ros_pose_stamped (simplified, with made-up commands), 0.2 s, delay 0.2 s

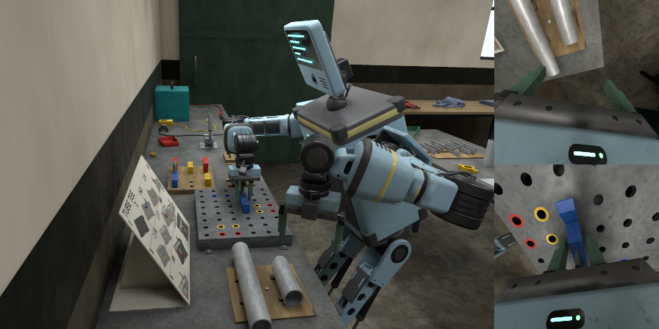R 383 -100 75, 0 0 -100, 99 -11 0, 35. L 392 466 214, 0 0 -100, -82 57 0, 110. Base. Camera 742 1139 649, -27 -91 -33, -96 27 4
right_pose: {position: {x: 0.3834, y: -0.1002, z: 0.0745}, orientation: {x: -0.745, y: -0.667, z: 0.000, w: 0.002}}
right_gripper: {position: 0.0348}
left_pose: {position: {x: 0.3924, y: 0.4659, z: 0.2142}, orientation: {x: 0.466, y: -0.885, z: -0.001, w: 0.001}}
left_gripper: {position: 0.1100}
base: {forward: 0.0000, left: 0.0000, turn_left: 0.000}

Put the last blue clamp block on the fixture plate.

right_pose: {position: {x: 0.3834, y: -0.1002, z: 0.0851}, orientation: {x: -0.745, y: -0.667, z: 0.000, w: 0.002}}
right_gripper: {position: 0.0416}
left_pose: {position: {x: 0.3921, y: 0.4660, z: 0.2141}, orientation: {x: 0.466, y: -0.885, z: -0.001, w: 0.001}}
base: {forward: -0.0001, left: -0.0001, turn_left: 0.000}
